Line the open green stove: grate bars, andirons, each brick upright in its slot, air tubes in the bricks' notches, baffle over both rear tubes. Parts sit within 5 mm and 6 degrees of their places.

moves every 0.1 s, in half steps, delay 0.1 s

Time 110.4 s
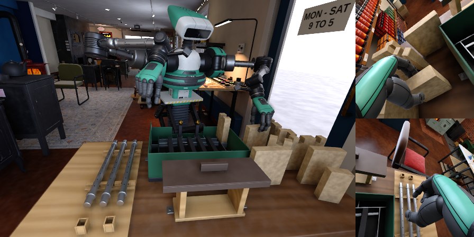C522 R483543387500600500465500406020t515523624i515571626m507543574r490540566l478539559e412498443 L599579425501600500475500597035t515477624i524426625m506427625r490460565l478461559e635514522

Lt500504501i500500501m500499501r500500502l500500501
Lt500504501i500500501
Li500505500l500500502
L500500500i500507500m500501500
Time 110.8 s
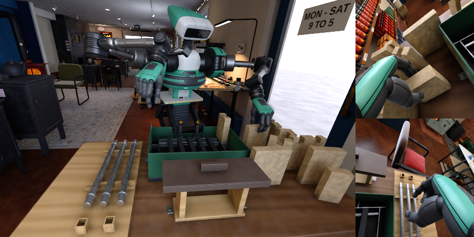C522 R483543387500600500465500406020t515523624i515571626m507543574r490540566l478539559e412498443 L599579425501600500474501597034t515477625i524429626m506428626r490460566l478461559e635514522

Lt500497499i500503499m500502499
Lt501487497i499505498m500507498r500500498l500500499
Lt502478494i499509497m500510497r500500497l501500497
Lt502475492i498513496m499511496r500500497
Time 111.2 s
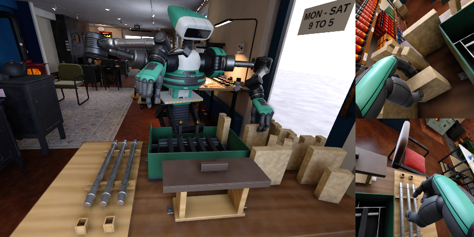C522 R483543387500600500465500406020t515523624i515571626m507543574r490540566l478539559e412498443 L599579425501600500474501597026t515472624i524432625m506431625r490460565l479461558e635515522

L500490500i498514496r500500497l501499497
L500478502i498515496m499512496r500500497
L498454500t502477492r500500497l500500498
L496430496m500511496r500500497l500500498
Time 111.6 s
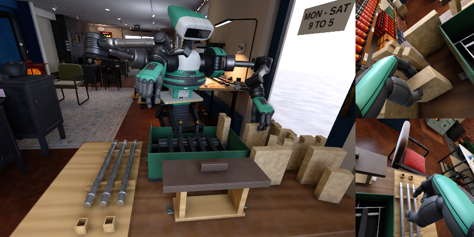C522 R483543387500600500465500406020t515523624i515571626m507543574r490540566l478539559e412498443 L599575425501600500474500597025t515472624i523433625m506432625r490460561l479460555e635513523

L490406493500502500500t502476492l500500498
L481392487r500499497l500499498e493462484
L469392478500504500500e489454473
L460396470500504500500e482454459
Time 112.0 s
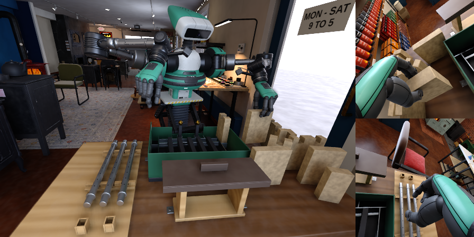C522 R483543387500600500465500406020t515523624i515571626m507543574r490540566l478539559e412498443 L595554422501600500476500597025t515472624i523433625m506432625r490459558l479459552e634506520

L450404460500504500500r499499499l500499499e475456447
L442414455500506500500
L440428455
L444446459500504500500r500499499l500500499
